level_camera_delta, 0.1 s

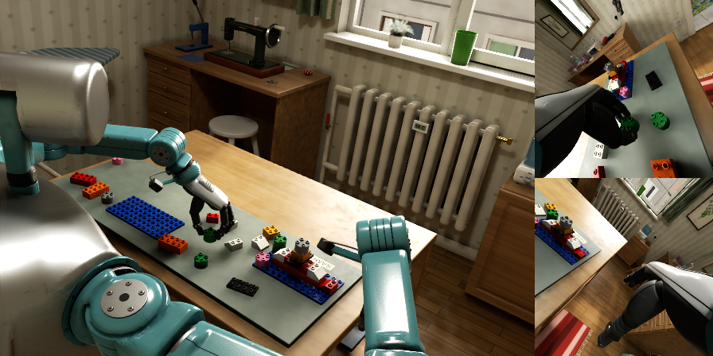R 250 588 676, 0 100 0, 61 0 79, 96, tips 15 -12 123, 21 106 124, 4 106 125. L -69 674 987, 1 100 0, -99 1 12, 25, tips 15 -27 124, 21 -67 126, 4 -66 125. Camera 750, 4 47 88, 100 -9 0

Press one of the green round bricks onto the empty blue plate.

R500500500500500500500 L459500536500498501485t502488497i500509497m500502499
